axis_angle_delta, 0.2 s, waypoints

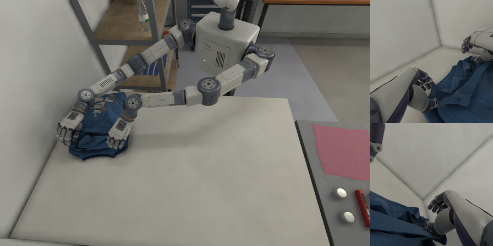R 891 -311 884, 67 12 -73, 65 37 66, 29, tips 15 25 124, 21 69 126, 4 69 125, -12 69 122, -28 71 109. L 767 -156 873, 28 -28 -92, -94 -28 -20, 30, tips 15 -25 125, 21 -69 126, 4 -69 125, -13 -70 122, -28 -71 109. Base. Camera 891 363 1641, -43 -33 -84, -58 81 -2

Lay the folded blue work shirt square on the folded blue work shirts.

right position: 0.5 0.4 -0.1; rotation: 0.20 -0.78 -0.59 1.8; gripper: 2.9; thumb: 0.0 0.0 0.1; index: 0.0 0.1 0.0; middle: 0.0 0.0 0.0; ring: -0.1 0.0 0.1; little: 0.0 0.0 0.0
left position: 0.5 0.5 0.0; rotation: 0.69 -0.72 -0.03 0.4; gripper: 2.9; thumb: 0.0 0.0 0.0; index: 0.0 0.0 0.0; middle: 0.0 -0.1 0.0; ring: 0.0 0.0 0.0; little: 0.0 0.0 0.0
base: 0.0 0.0 0.0
